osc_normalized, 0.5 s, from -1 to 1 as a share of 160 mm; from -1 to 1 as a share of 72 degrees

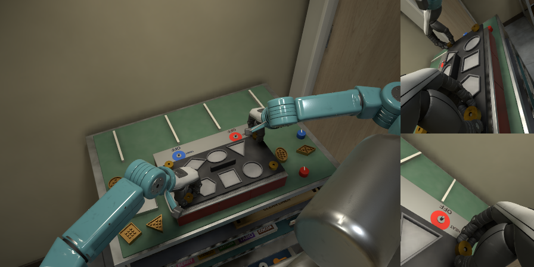R 590 -86 933, 0 0 -100, 98 -20 0, 17, tips 12 32 124, 24 62 125, 6 65 125. L 466 191 933, 0 0 -100, -51 86 0, 17, tips 17 -32 124, 24 -64 125, 6 -63 125. Base. Camera 14 309 1683, 64 -23 -73, -37 -93 -3

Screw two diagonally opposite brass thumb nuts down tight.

[0.002, -0.002, -0.002, 0.000, 0.002, -0.161, 0.98, 0.004, 0.010, -0.007, -0.002, -0.007, -0.003, -0.002, -0.008, -0.004, 0.005, 0.000, -0.004, -0.002, 0.000, -0.160, 0.98, -0.003, -0.016, -0.007, -0.002, 0.011, -0.004, 0.000, 0.010, -0.005, 0.000, 0.000, 0.000]
